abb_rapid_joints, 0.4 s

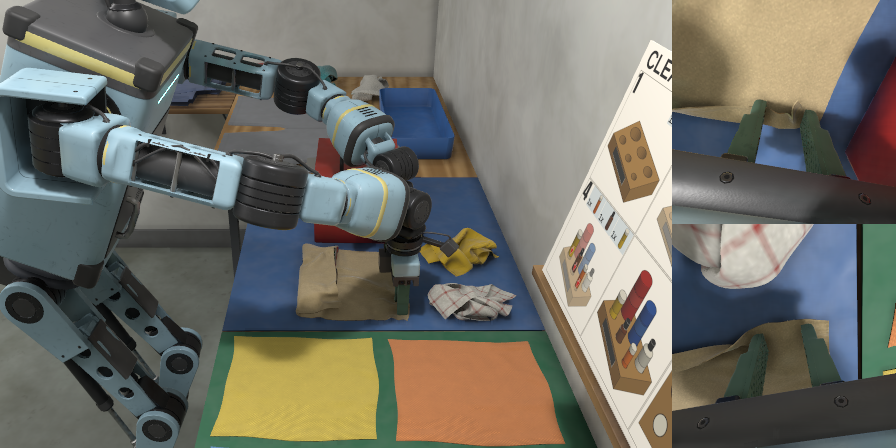R joints 107 20 -110 65 -88 67 -135, 595 -157 14, 1 -1 -100, 2 -100 1, 33. L joints 104 0 -107 50 -86 71 -130, 585 14 15, -1 0 -100, 1 100 0, 34. Torso joints 434. Base. Camera 473 -1208 769, 0 87 -48, 100 0 0
T_ROB_R: MoveAbsJ [106.7,19.8,-109.8,65.5,-87.5,67.4,-134.7], vmax, fine, tool0;
T_ROB_R: g_MoveTo 32.9;
T_ROB_L: MoveAbsJ [103.8,-0.3,-107.1,50.0,-85.9,71.1,-129.6], vmax, fine, tool0;
T_ROB_L: g_MoveTo 33.8;
Set_torso [433.9];
Set_base [0.0,0.0,0.0];

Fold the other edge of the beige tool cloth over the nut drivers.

T_ROB_R: MoveAbsJ [106.6,19.8,-109.8,65.3,-87.6,67.3,-134.8], vmax, fine, tool0;
T_ROB_L: MoveAbsJ [103.6,-0.3,-107.1,49.8,-86.0,70.8,-129.7], vmax, fine, tool0;
Set_base [0.1,0.0,0.0];
